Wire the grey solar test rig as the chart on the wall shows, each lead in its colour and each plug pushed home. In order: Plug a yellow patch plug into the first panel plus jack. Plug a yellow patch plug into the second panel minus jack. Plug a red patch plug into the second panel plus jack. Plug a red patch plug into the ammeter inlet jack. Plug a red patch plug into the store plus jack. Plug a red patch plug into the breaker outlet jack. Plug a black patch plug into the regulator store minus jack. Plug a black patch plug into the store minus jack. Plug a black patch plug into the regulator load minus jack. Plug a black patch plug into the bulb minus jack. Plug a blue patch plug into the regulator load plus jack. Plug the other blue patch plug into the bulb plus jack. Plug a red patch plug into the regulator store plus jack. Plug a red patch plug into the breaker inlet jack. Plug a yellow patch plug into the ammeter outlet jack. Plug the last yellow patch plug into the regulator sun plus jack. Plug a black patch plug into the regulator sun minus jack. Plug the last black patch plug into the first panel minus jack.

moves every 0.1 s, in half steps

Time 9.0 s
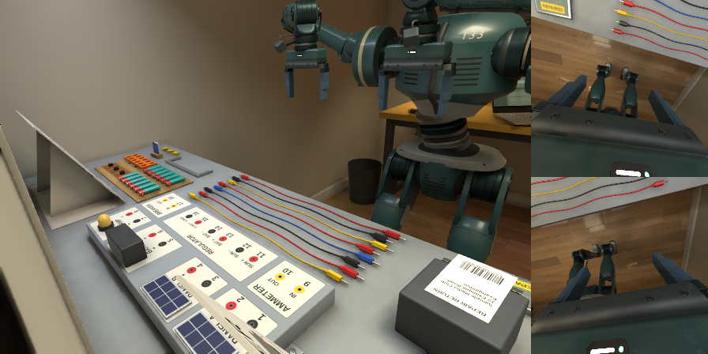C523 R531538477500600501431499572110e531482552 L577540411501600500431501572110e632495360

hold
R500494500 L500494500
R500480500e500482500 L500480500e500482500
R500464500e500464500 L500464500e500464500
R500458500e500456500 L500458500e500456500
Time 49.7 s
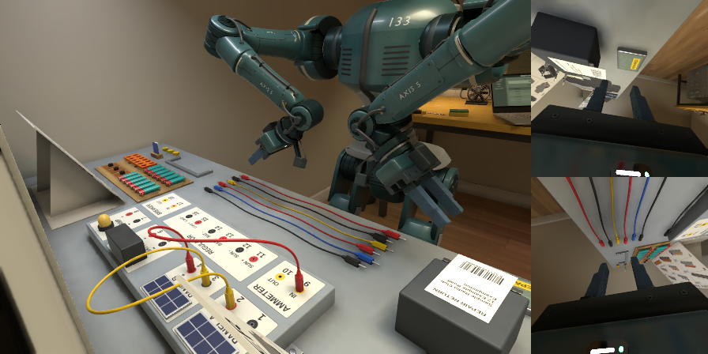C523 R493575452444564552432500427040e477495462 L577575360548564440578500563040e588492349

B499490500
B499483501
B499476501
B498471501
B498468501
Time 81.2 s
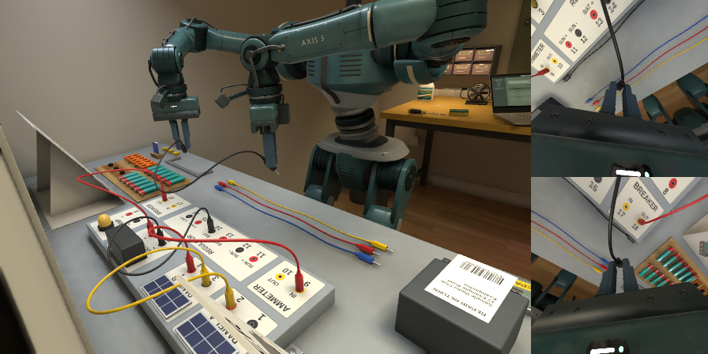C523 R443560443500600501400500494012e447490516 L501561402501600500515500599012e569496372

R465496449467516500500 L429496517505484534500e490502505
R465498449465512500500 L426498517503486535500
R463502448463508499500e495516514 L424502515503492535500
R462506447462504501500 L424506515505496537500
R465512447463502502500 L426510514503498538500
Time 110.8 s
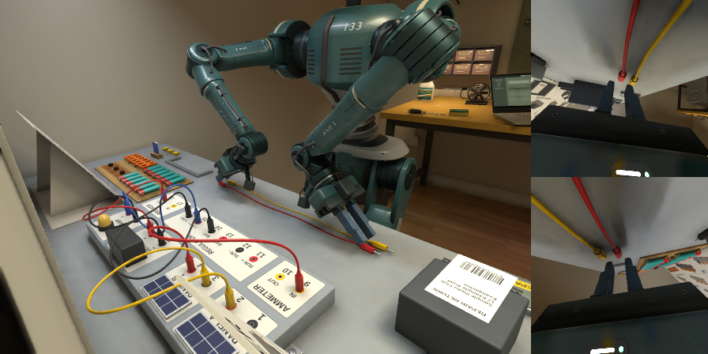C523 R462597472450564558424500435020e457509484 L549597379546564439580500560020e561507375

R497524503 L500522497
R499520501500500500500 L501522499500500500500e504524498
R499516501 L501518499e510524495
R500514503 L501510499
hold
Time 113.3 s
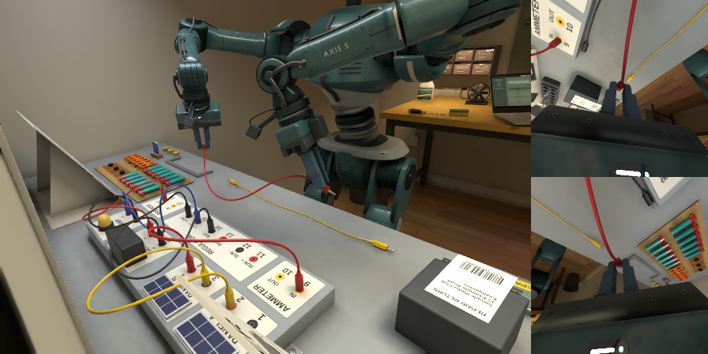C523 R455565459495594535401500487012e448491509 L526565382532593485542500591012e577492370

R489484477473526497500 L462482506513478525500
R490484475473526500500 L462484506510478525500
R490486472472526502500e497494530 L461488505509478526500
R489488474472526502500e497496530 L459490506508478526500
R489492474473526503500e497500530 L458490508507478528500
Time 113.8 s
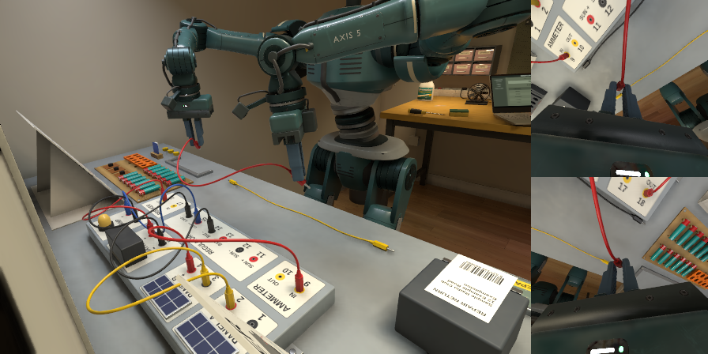C523 R451560451501599510401500512012e447490518 L515561384510599498522500598012e581493369

R486494471472524504500e497502527 L456492507506478529500
R486494468469522507500e497504530 L455496505504482531500
R483496468468520509500e497506530 L452498505504484531500
R480500466465514509500e499506528 L448500504505488534500
R478504464465510509500 L444502503503492538500
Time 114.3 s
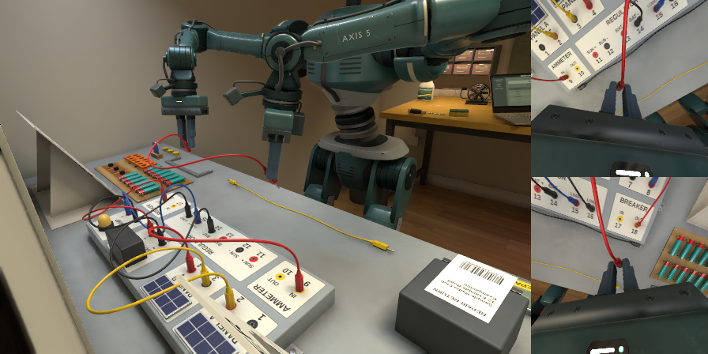C523 R446559443494598480405500530012e446491526 L501561385480598501507500600012e584495367

R478506464464504510500 L445508502503496538500
R478510462462500512500 L445510502503498538500
R480516463462500512500 L445516502502500540500e512524495
R477522463464500513500 L445524502502500540500
R474538460465500512500 L439540502502500537500
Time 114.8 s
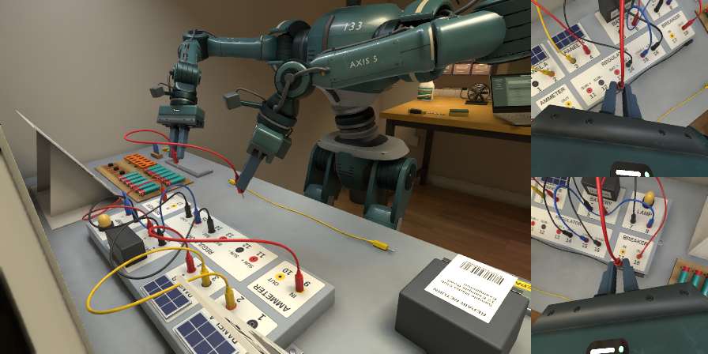C523 R440564432483584449405500532012e445497532 L486566386447584503505500600012e587502366

R472554459468500509500 L436556499502500534500
R478568467479498505500 L449570500500500521500
R487572478492498503500e496536475 L466574502500500508500
R494560489 L482562500
R498542496 L494544497
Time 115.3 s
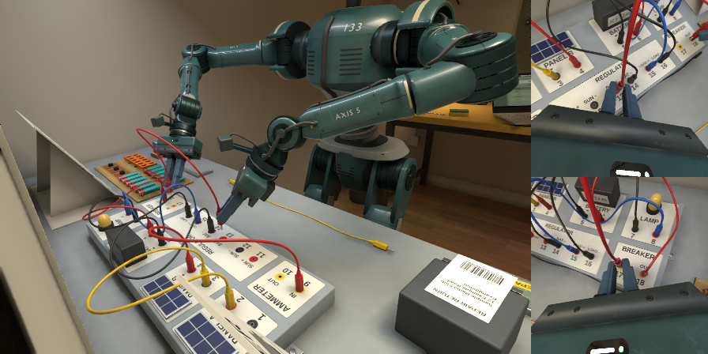C523 R436581426480577439405500531012e445508528 L475583385436577504506500600012e581516368

R500522500 L500522500
R499508501 L501508501
hold
R500500500 L500500500
hold
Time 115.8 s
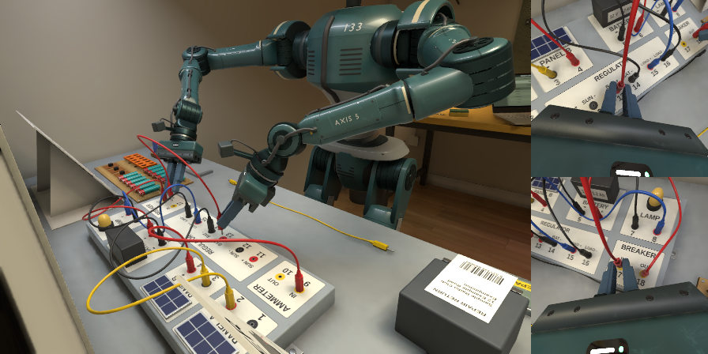C523 R436582426480577439405500531012e445510528 L475585386436577504506500600012e580517368

hold
hold
hold
hold
hold
R501510499 L501508499499500501500e500496500
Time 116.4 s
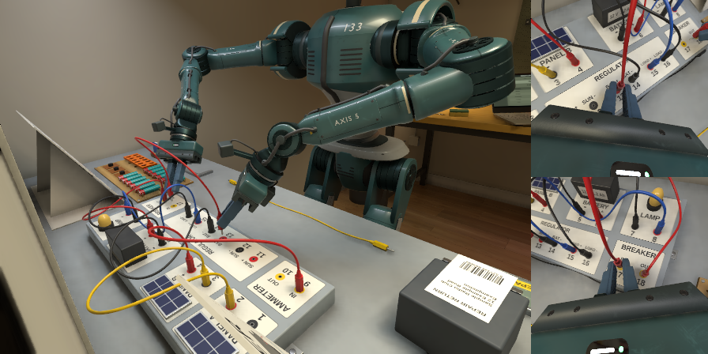C523 R436583426480577439405500531012e445510528 L475585386436577504506500600012e580517368

R503522497499500499500 L501514499497500503500
R503526497 L499520499
R501524499 L500522500
R500514500 L500514500
hold
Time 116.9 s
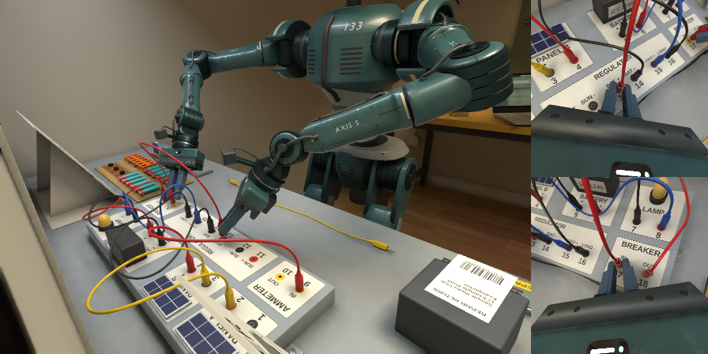C523 R436587426480576438405500531012e445513526 L476588385434575503505501600012e580519369

L500508500
hold
hold
hold
R500512500 L500516500
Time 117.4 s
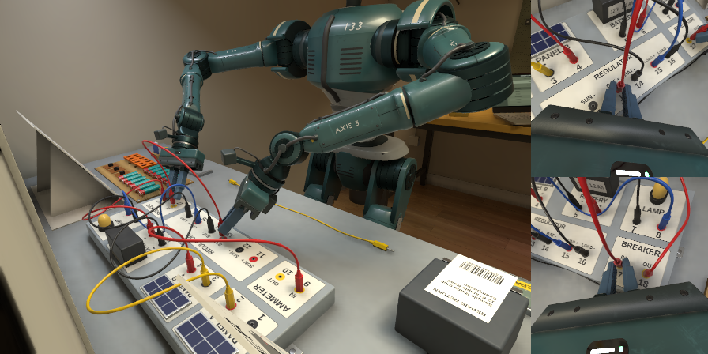C523 R436588426480576438405500531012e445513526 L476588385434575503505501600012e580519369

R500518500 L500524500
R500522500 L500526500
R501526499 L501530499
R501530499501500499500 L501538499
R501532499 L501542499
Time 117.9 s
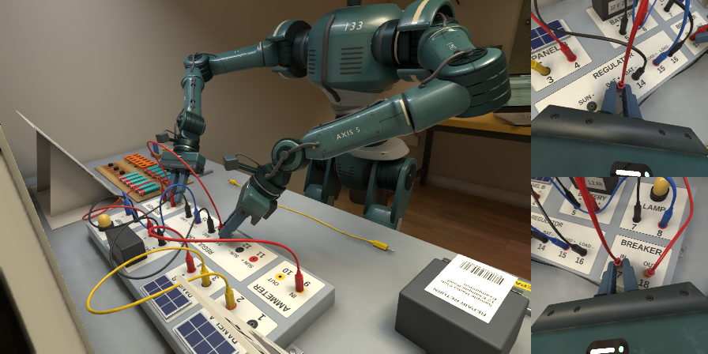C523 R436590426479575437405500532012e445515526 L475591386433574503506502600012e580521369

L501536499
hold
hold
R501516501 L503518500
R500504500505500497511 L503504500500500492511
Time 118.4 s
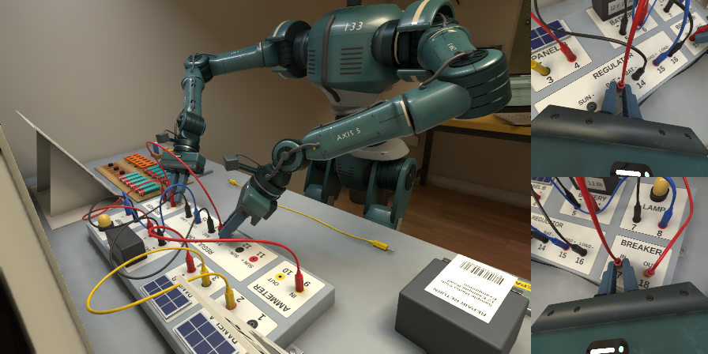C523 R436590426479575437405500532012e445516527 L475591385433574503506501600012e580522369

R501500501 L503500500
hold
hold
R501494501 L503496500
R505470512 L515472498
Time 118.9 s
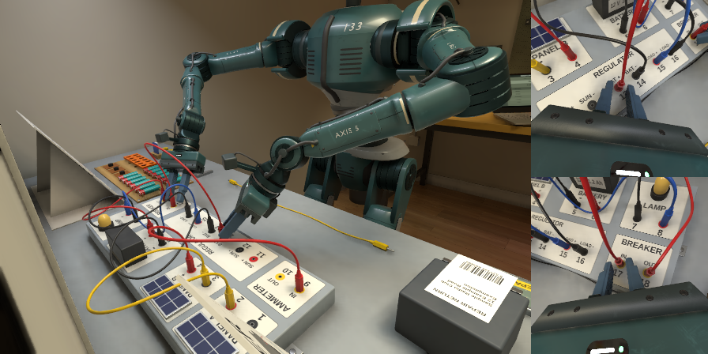C523 R436589426480576439405500532023e445515527 L476590385435576503506501600023e580520369

R511442529e499462534 L534442498
R521426543504498498500 L552424499501500496500
R525426550511494497500 L566424498499504489500e557440484
R528438549521490495500 L571436496499508480500
R528450547528484493517 L569450498497512473517
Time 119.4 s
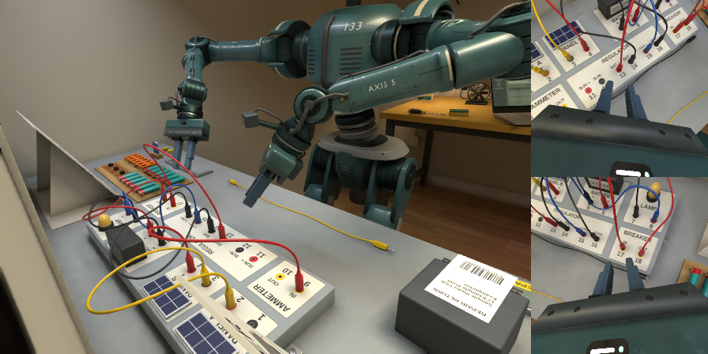C523 R443570438485583446404500526023e446503538 L492571385443582504509501600023e593508365

R528464541532478491500 L562464499497516468500
R526476534532478491500 L554474500495516466500
R523482529532478494500 L547482499494516468500
R520484529532478497500 L547486499494518468500
R520486529531478498500 L547488499493518469500
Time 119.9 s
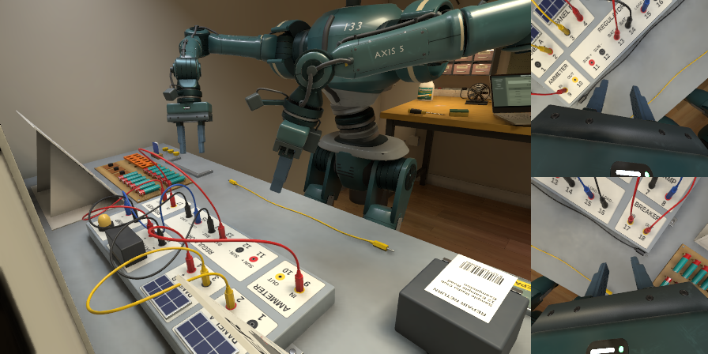C523 R449564447498596471400500506040e446495536 L506565384471595507525501597040e595499365

R521488527530478500500 L545488498491516471500
R521492527530478500500 L545492498491516471500e485474505
R520494526531478501500 L545494498491516471500
R518498527531478504500 L547496499489516471500
R520498526531478504500 L547500499487516472500
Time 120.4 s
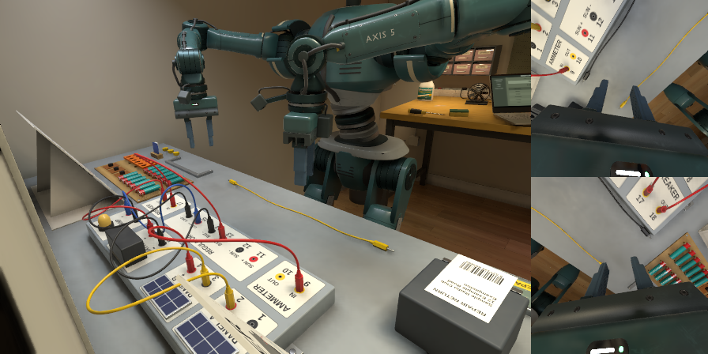C523 R455562454500600499401500484040e447490528 L519563384498600500540501592040e592493366

R520500526530480505500 L545502498487516472500
R521502524529480507500e506482457 L545504498486516471500
R520504523529478507500e508482456 L545504498484516473500
R520506523529478510500 L542506498485516475500
R520508523529478510500 L542510498485516475500
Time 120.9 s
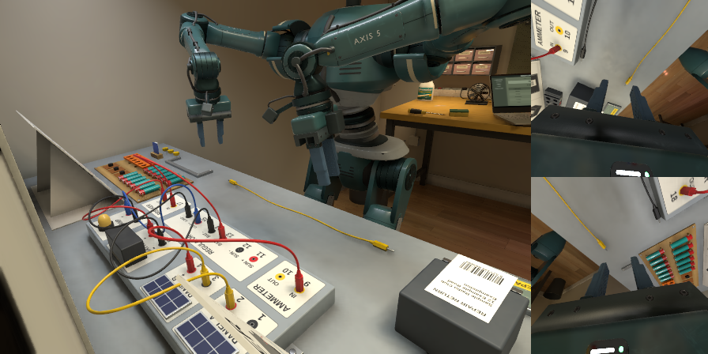C523 R461563461490596525407500464040e448486516 L531564384522596485554501584040e588490368

R518510522528478511500 L541512496483516474500
R517514520526478513500 L540512498482516475500
R518516519526478513500 L538514499482516475500e471492509
R518518519526478516500 L537518498480516477500
R515518516525478517500 L535520497480516477500
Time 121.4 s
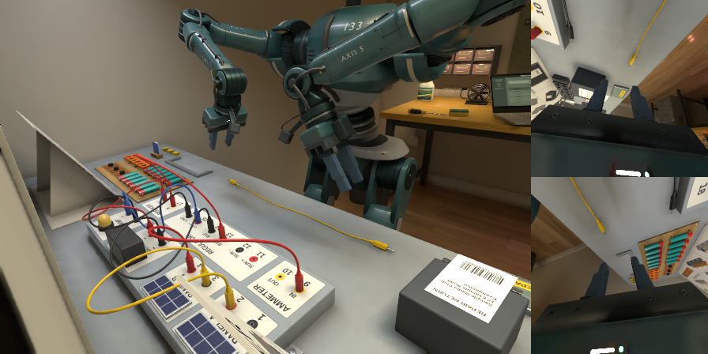C523 R466568467470585544416499445040e452486502 L542568383539585464567501574040e581489369

R515522516525478517500 L534524498479516478500
R517526518525478517500 L534528498479518478500
R518538519524478519500e528522433 L537538498479518478500
R519550517521480519500 L540548498479516481500
R516562515514484515500 L535562497482510487500
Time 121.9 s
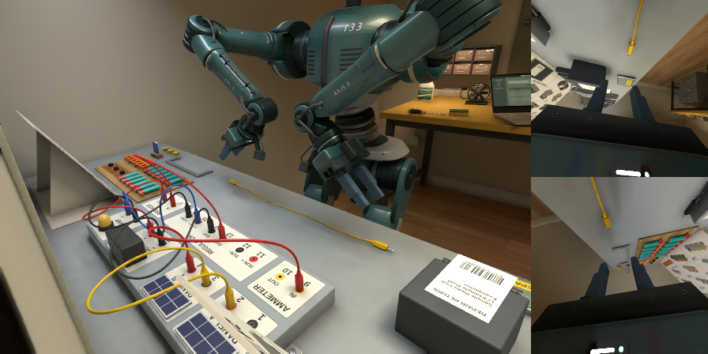C523 R471579472447567553429500430040e459492485 L552578383547567442578500563040e571495372

R513568512507490507500 L527570497488506492500e469548507
R509560508503496503500 L516560501e478540507
R504544504 L507544501e488530505
R501524501 L503524500e496516502
L500508500
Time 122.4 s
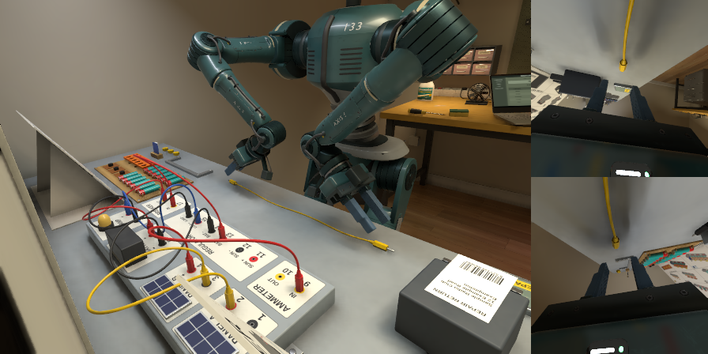C523 R472590473444564553431500428040e462503478 L555590382547564439579500562040e566504373

hold
hold
hold
R496516502500496500488 L503516494501504499488
R492532506501492499500 L507534490501508499500
R492536506501492499500 L505538491
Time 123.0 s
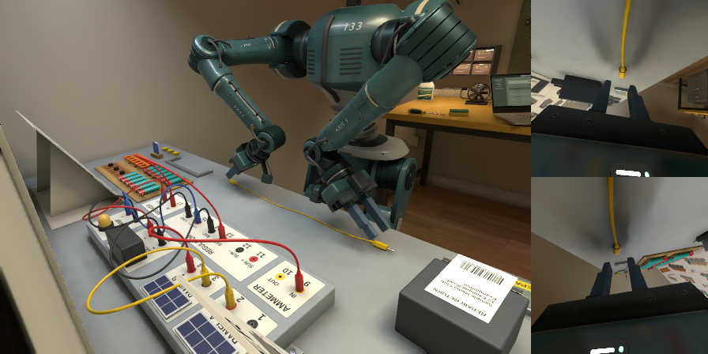C523 R471595474443564551434500425028e462505478 L556595381545564438581499559028e566507373

R495534503500494500500 L503532494500504500500
R497530503 L503528497
R499522501e497524506 L503524497e504522498
R499512501 L501514499e508518497
Le504506498
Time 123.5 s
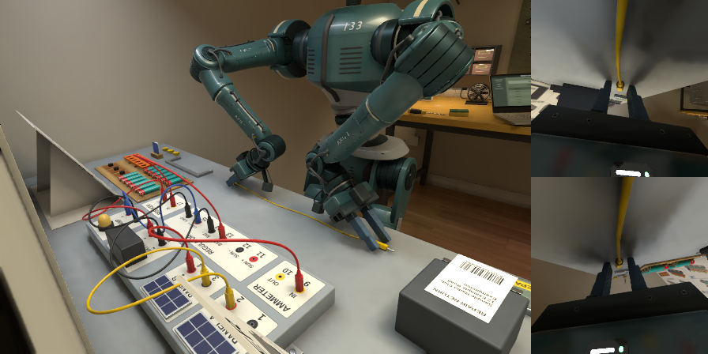C523 R470601475442564550435500424028e462511478 L557601380545564438581499558028e566512373

hold
R500500500500500500472 L500500500500500500472
hold
hold
hold
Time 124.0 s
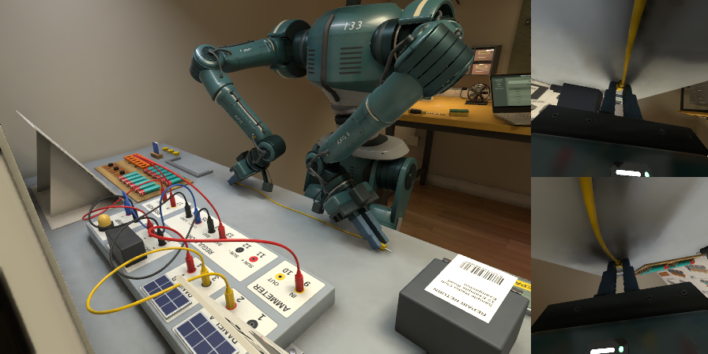C523 R470601475442564550435500424012e462511478 L557601380545564438582500558012e566512373

hold
hold
R500496497 L499496499
R501470487 L493470496
R503440476499502499500 L487440494501498501500
R507422463496504496500 L484422491504490504500
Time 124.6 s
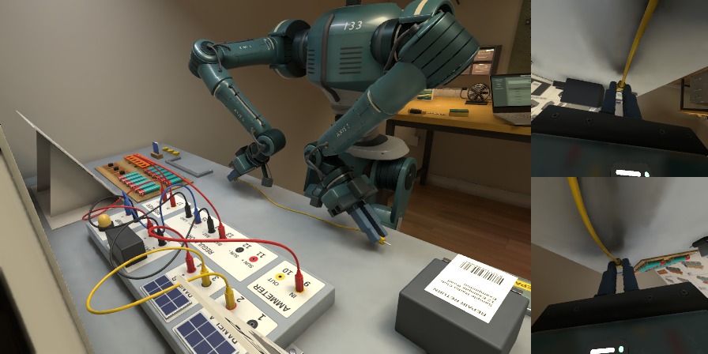C523 R470594472442565550435500424012e461506479 L555594380545565438581500558012e568507372

R507418453495508493500 L481418488507482507500
R507430450492512490500 L479428487510476509500
R507444453488514489500 L481442488512470511500
R508456456487514488500 L482454490513468512500e534472493
R508464459487516488500 L484464494512468514500e534476493
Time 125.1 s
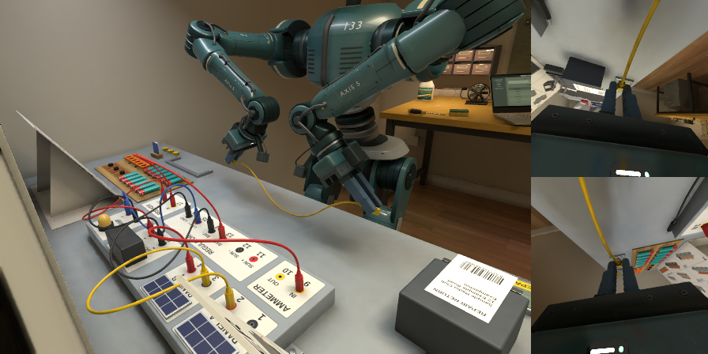C523 R473576459454574549427500431012e460495482 L550576376551574457565500576012e578495369

R509470460485516487500 L484470494512470516500e532484494
R509474460484514485500e496484510 L483472492512470519500
R508476459481512485500e498484509 L483474492512470519500
R509478457479512487500 L481478494511470521500
R509480457481514485500 L481480494510472522500
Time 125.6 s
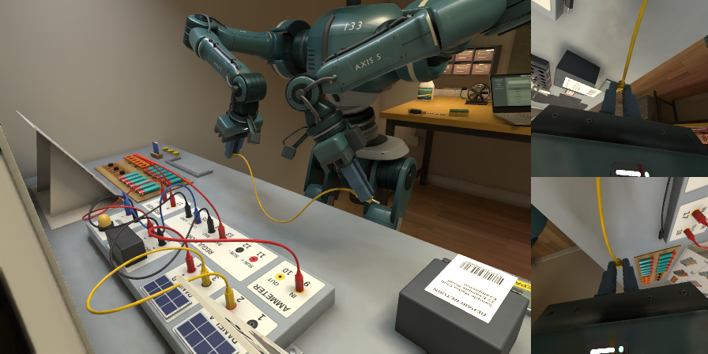C523 R476569447471587540419500442012e459491485 L545569375546587480541500591012e587492367

R509480454481514488500 L480480493508472521500
R509484454481512488500 L477482493507472522500
R510486453479512487500 L477484493506472524500
R510486453478514488500 L477484493506470524500
R512486451478514488500 L475486491504470522500
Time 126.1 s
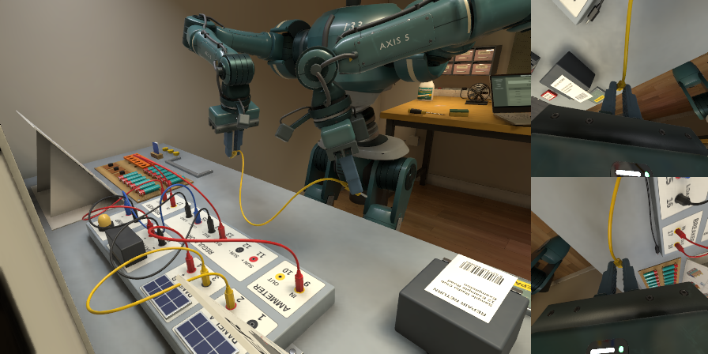C523 R478563435486596526412500453012e458491486 L539564373529596496514500599012e596492366

R510488450478512488500 L475490491503472524500
R510490450478512491500e501498499 L473490492500472524500
R510492450478512491500e503498497 L473492492500472524500
R511492448478512491500 L474492490498472523500
R511494446475512491500 L472494489497472524500e521498500
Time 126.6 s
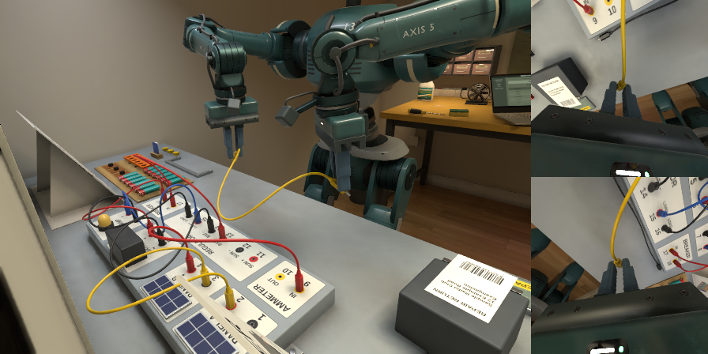C523 R481560421498600507407500464012e458492486 L532561370508600501487500599012e602493366

R511496443474512493500 L468494488496474526500
R511498437473510492500 L467496486493478529500
R513500431470508489500 L465500482492482530500
R512502427467506489500 L462502479492486533500
R512504424464504489500 L461506478489492536500
